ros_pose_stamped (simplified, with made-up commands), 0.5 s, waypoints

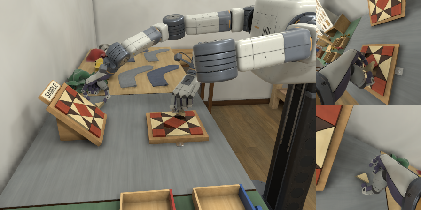R 750 -109 32, 0 0 -100, 94 -34 0, 40, tips 15 9 118, 15 85 118, 6 43 74, -10 40 66, -22 39 60. L 426 70 50, 1 0 -100, -72 -70 0, 14, tips 18 -27 107, 17 -66 108, 6 -45 63, -10 -42 56, -22 -41 51. Camera 587 899 475, -8 -90 -43, -100 9 0
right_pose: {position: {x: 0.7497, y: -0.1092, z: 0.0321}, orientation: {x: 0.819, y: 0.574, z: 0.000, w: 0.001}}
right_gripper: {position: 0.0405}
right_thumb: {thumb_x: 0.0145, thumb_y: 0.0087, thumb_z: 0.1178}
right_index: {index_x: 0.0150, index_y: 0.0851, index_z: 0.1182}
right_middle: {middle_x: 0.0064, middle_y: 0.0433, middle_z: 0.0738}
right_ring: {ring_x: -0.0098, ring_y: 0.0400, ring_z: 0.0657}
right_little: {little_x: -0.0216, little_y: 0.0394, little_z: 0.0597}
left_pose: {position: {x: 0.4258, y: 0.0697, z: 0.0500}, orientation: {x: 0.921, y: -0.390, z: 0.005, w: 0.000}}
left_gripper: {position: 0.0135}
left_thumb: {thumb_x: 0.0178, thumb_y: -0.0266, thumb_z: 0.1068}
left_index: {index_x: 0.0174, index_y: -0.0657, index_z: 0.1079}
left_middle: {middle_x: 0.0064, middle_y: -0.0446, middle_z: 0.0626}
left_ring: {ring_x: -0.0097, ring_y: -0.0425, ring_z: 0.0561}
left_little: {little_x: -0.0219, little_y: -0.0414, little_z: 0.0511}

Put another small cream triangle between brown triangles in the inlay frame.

right_pose: {position: {x: 0.7500, y: -0.1081, z: 0.0309}, orientation: {x: 0.819, y: 0.574, z: 0.000, w: 0.000}}
right_gripper: {position: 0.0407}
right_thumb: {thumb_x: 0.0143, thumb_y: 0.0094, thumb_z: 0.1179}
right_index: {index_x: 0.0151, index_y: 0.0845, index_z: 0.1183}
right_middle: {middle_x: 0.0064, middle_y: 0.0431, middle_z: 0.0735}
right_ring: {ring_x: -0.0098, ring_y: 0.0399, ring_z: 0.0657}
right_little: {little_x: -0.0217, little_y: 0.0394, little_z: 0.0592}
left_pose: {position: {x: 0.4218, y: 0.0659, z: 0.0389}, orientation: {x: 0.924, y: -0.383, z: 0.003, w: 0.004}}
left_gripper: {position: 0.0000}
left_thumb: {thumb_x: 0.0172, thumb_y: -0.0325, thumb_z: 0.1043}
left_index: {index_x: 0.0185, index_y: -0.0582, index_z: 0.1048}
left_middle: {middle_x: 0.0064, middle_y: -0.0447, middle_z: 0.0625}
left_ring: {ring_x: -0.0098, ring_y: -0.0426, ring_z: 0.0559}
left_little: {little_x: -0.0214, little_y: -0.0417, little_z: 0.0519}
